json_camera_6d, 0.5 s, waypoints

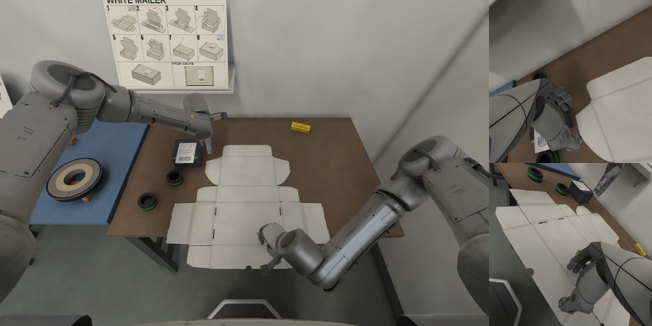R 82 285 697, 6 73 68, -37 -62 69, 59, tips 12 13 134, 25 89 135, 6 89 135, -11 89 131. L -145 -66 888, 9 83 55, 22 52 -82, 59, tips 12 -13 134, 25 -88 135, 7 -89 135, -11 -90 132. Base. Head 0 52. Camera 779, 0 -62 -79
{"right": {"position": [0.082, 0.285, 0.697], "rotation": [-0.925, 0.300, -0.233, -0.374, -0.615, 0.694], "gripper": 0.059, "thumb": [0.012, 0.013, 0.134], "index": [0.025, 0.089, 0.135], "middle": [0.006, 0.089, 0.135], "ring": [-0.011, 0.089, 0.131]}, "left": {"position": [-0.145, -0.066, 0.888], "rotation": [0.972, -0.190, 0.137, 0.218, 0.523, -0.824], "gripper": 0.059, "thumb": [0.012, -0.013, 0.134], "index": [0.025, -0.088, 0.135], "middle": [0.007, -0.089, 0.135], "ring": [-0.011, -0.090, 0.132]}, "base": [0.000, 0.000, 0.000], "head": [0.000, 0.899]}

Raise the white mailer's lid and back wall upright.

{"right": {"position": [0.063, 0.329, 0.718], "rotation": [-0.906, 0.336, -0.259, -0.417, -0.593, 0.689], "gripper": 0.059, "thumb": [0.012, 0.013, 0.134], "index": [0.025, 0.089, 0.135], "middle": [0.006, 0.088, 0.135], "ring": [-0.011, 0.089, 0.131]}, "left": {"position": [-0.131, -0.066, 0.925], "rotation": [0.966, -0.207, 0.157, 0.242, 0.503, -0.830], "gripper": 0.059, "thumb": [0.012, -0.013, 0.134], "index": [0.025, -0.089, 0.136], "middle": [0.007, -0.089, 0.136], "ring": [-0.011, -0.090, 0.132]}, "base": [0.000, 0.000, 0.000], "head": [-0.001, 0.899]}
